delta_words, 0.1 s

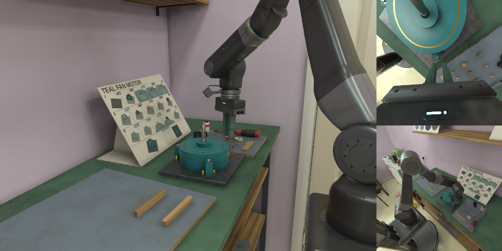R 132 308 947, -3 100 -5, -49 2 87, 15. Base. Camera 403, -1 28 96, 100 3 0

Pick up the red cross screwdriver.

R right 13 up 8 away 16 tipnear 7 cw 23 tipleft 3 open 37 B500500500
